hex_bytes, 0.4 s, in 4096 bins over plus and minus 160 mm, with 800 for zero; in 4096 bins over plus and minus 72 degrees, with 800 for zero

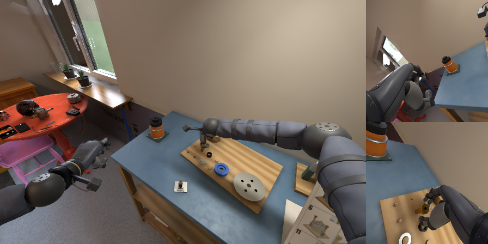R 105 546 539, 0 100 0, 8 0 100, 41, tips 15 19 124, 24 74 125, 6 75 126, -10 40 66, -22 39 60. L -291 440 374, 6 82 57, -9 57 -82, 16, tips 17 -25 106, 17 -68 108, 6 -44 74, -10 -40 66, -22 -39 60. Base. Camera 617, 0 60 80, 100 0 0

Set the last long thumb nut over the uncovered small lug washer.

800800800800800800BE2801845800800795804800799800800800800800800800800800800800800800D5D800800800800800800800800800800800800800800800800800800
